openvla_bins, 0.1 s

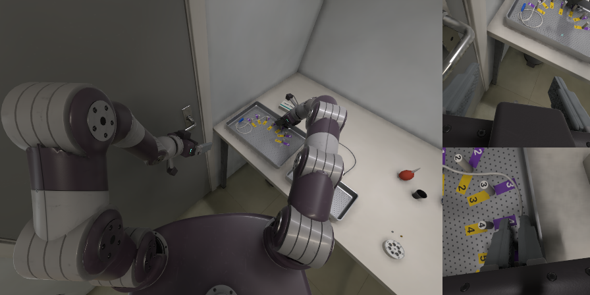R 306 -136 974, -35 16 92, 74 -56 38, 12. L -89 -26 699, 46 -16 87, 83 41 -36, 94. Camera 755, 0 -56 -83

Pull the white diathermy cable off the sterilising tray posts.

128 128 128 128 128 128 1 128 128 128 128 128 128 255
